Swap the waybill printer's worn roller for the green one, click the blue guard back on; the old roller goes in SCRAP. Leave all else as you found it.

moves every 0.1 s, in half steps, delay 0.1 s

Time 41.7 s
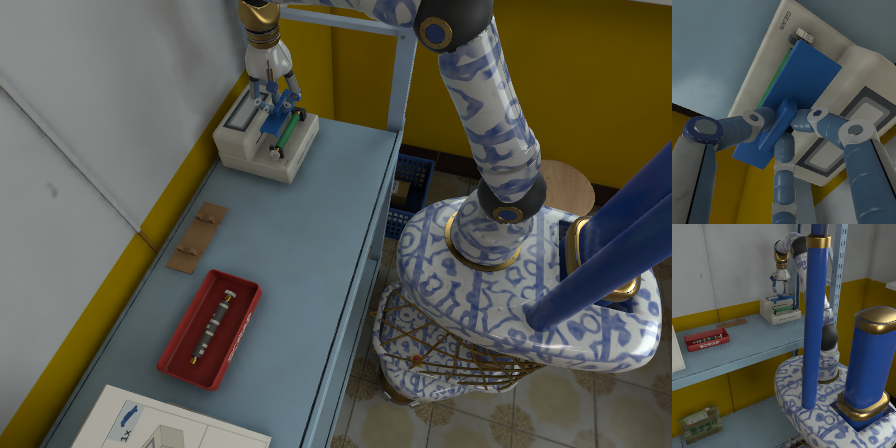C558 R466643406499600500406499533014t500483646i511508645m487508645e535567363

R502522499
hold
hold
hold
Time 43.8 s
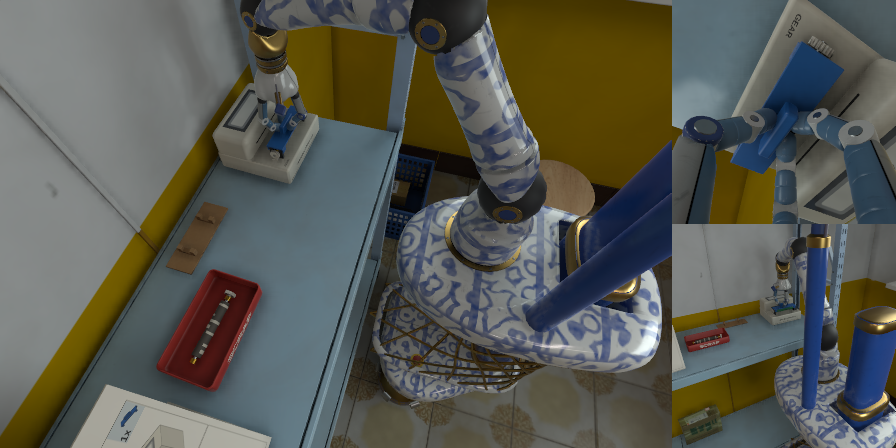C558 R467653406500600499405500532012t500485645i510509644m489509644e533569364

R500492500
R500486500
Rt500505498i498496499m502496499
hold
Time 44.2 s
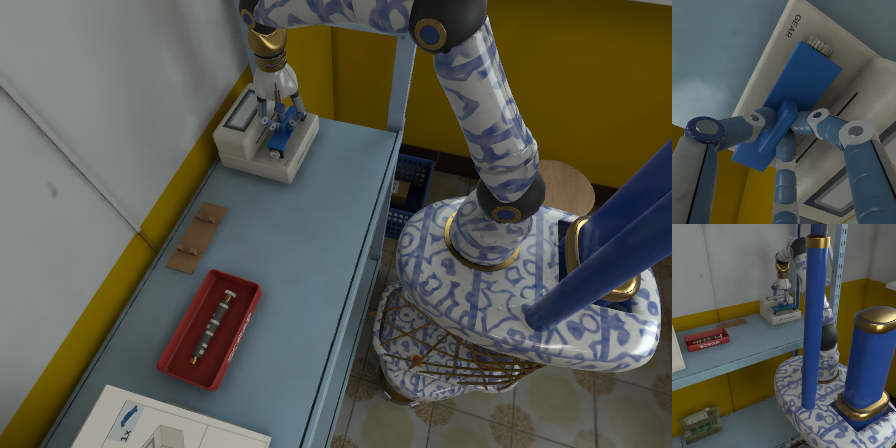C558 R467652406500600499405500532013t500484646i510509645m489508645e533568364

hold
Rt500507497m503496498
Rt500505498m502497499
R500498500t500502500i500499500m501499500
R500502500t500499500i501500500m499500500
Rt500499500i501501500m499501500
R502498499t500498500i502501500m498501500
R502484499t500497500i503501500m497501500
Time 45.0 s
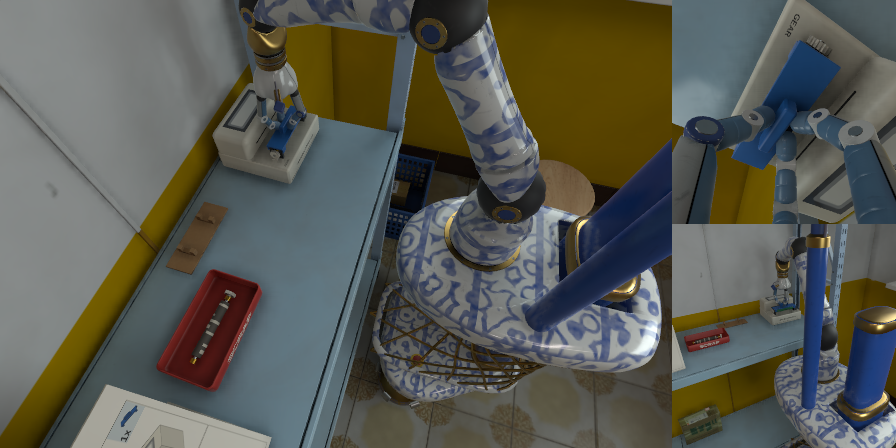C558 R467652406499600499405500532015t500482647i510510645m489509645e533568364

R504468500t500494499i507503500m493503500
R515444495t500490500i513505501m488505501
R529426491t500486500i516507501m484507501
R542422486502502499500t500486500i516507501m485507501
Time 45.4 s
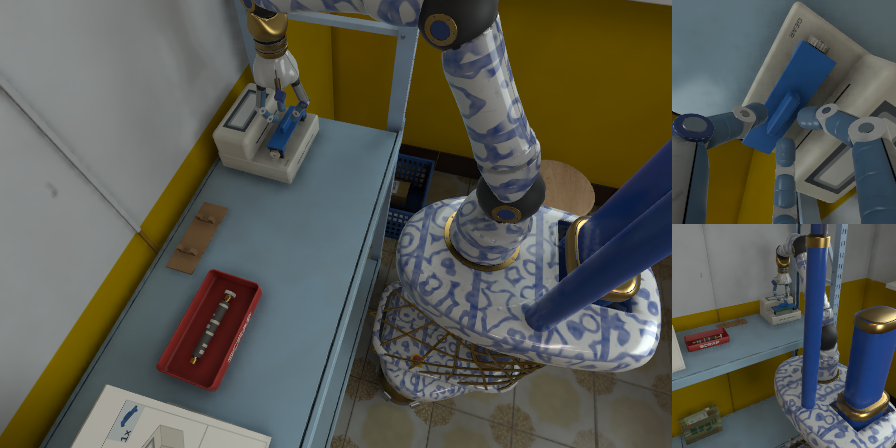C558 R469643405499600499405500532033t500474647i519513646m480513646e536567363

R547430483
R540450487
R529468491501502497500
R514484496
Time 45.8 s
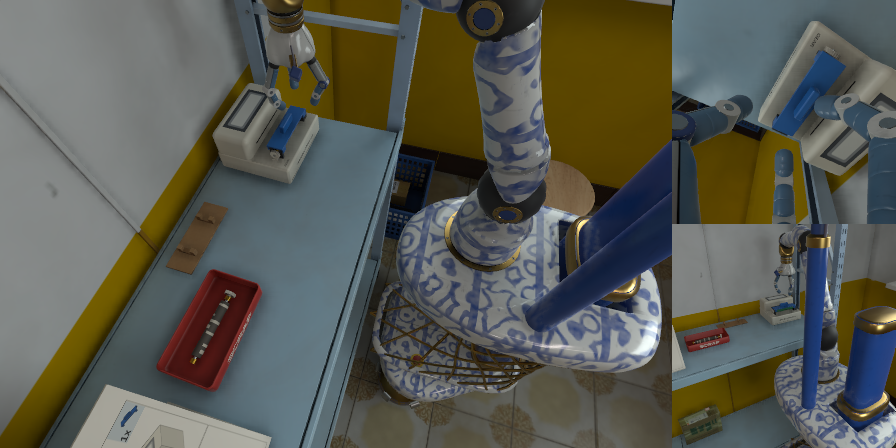C558 R477630402499600500406499533058t500462646i532519646m468519647e546561359

hold
hold
hold
hold
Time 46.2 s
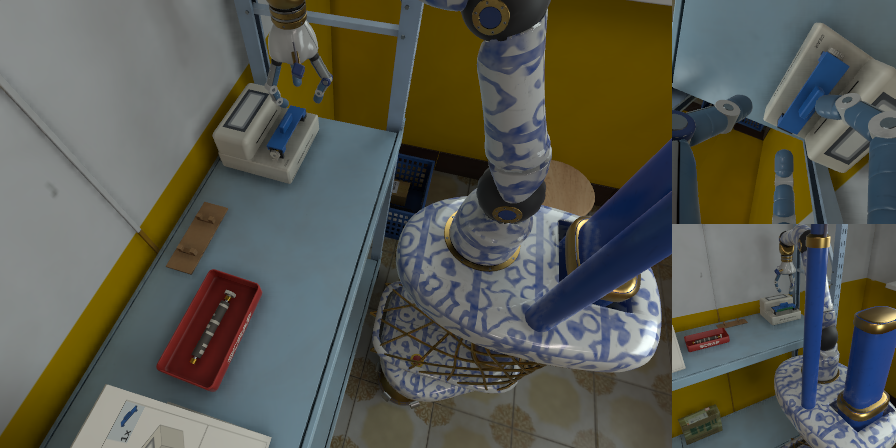C558 R479629402500600500406500534059t500462646i533519646m468519647e547561358

hold
hold
hold
hold
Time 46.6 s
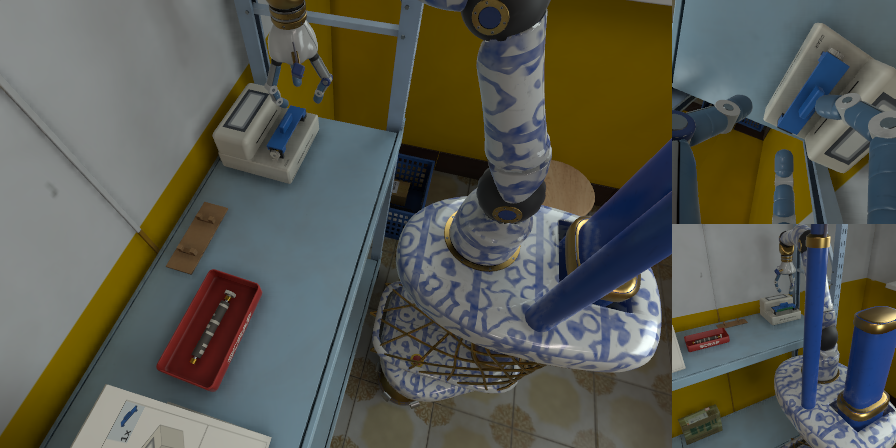C558 R479629402500600500406500534059t500462646i533519646m468519647e547561358

hold
hold
hold
hold
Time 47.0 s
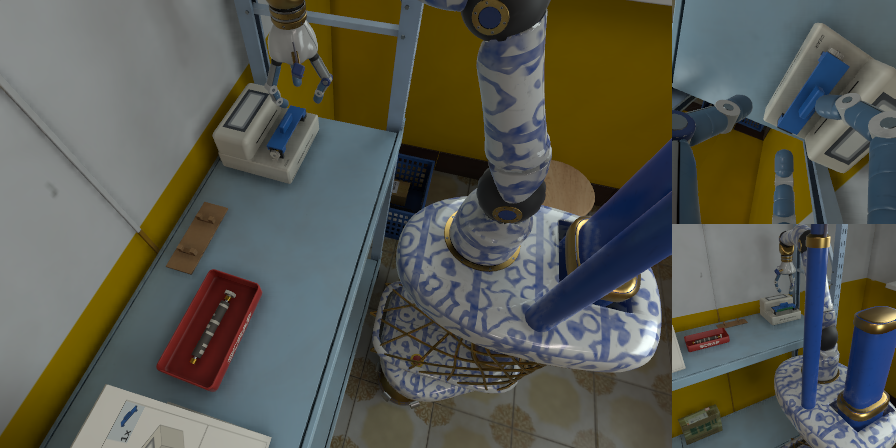C558 R478629402500600500406500534059t500462646i533519646m468519647e547561358

done
